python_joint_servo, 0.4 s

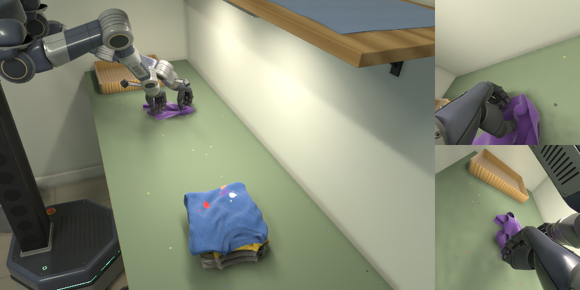R joints 3 102 -145 79 3 12 106, 490 42 829, 0 0 -100, 31 95 0, 0, tips 15 45 124, 21 54 125, 3 50 125, -13 51 122, -28 53 109. L joints 9 62 -78 52 23 -77 87, 647 118 797, 0 0 -100, -79 -62 0, 35, tips 15 -22 124, 21 -71 125, 4 -71 125, -12 -72 122, -27 -73 110. Torso joints 567. Base. Camera 336 -1324 1563, 26 79 -56, 95 -30 1
right.servo_j([0.051, 1.786, -2.532, 1.378, 0.053, 0.211, 1.855])
right.gripper.move(0.000)
right.move_thumb(0.015, 0.045, 0.124)
right.move_index(0.021, 0.054, 0.125)
right.move_middle(0.003, 0.050, 0.125)
right.move_ring(-0.013, 0.051, 0.122)
right.move_little(-0.028, 0.053, 0.109)
left.servo_j([0.161, 1.075, -1.361, 0.902, 0.402, -1.341, 1.525])
left.gripper.move(0.035)
left.move_thumb(0.015, -0.022, 0.124)
left.move_index(0.021, -0.071, 0.125)
left.move_middle(0.004, -0.071, 0.125)
left.move_ring(-0.012, -0.072, 0.122)
left.move_little(-0.027, -0.073, 0.110)
torso.move(0.567)
base.move(0.000, 0.000, 0.000)

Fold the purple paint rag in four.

right.servo_j([0.050, 1.785, -2.533, 1.374, 0.053, 0.214, 1.856])
right.move_thumb(0.016, 0.055, 0.121)
right.move_index(0.020, 0.050, 0.124)
right.move_middle(0.004, 0.047, 0.124)
left.servo_j([0.159, 1.073, -1.361, 0.894, 0.400, -1.333, 1.525])
left.gripper.move(0.026)
left.move_thumb(0.015, -0.026, 0.124)
left.move_index(0.021, -0.068, 0.125)
left.move_middle(0.004, -0.067, 0.125)
left.move_ring(-0.012, -0.067, 0.122)
left.move_little(-0.027, -0.070, 0.110)
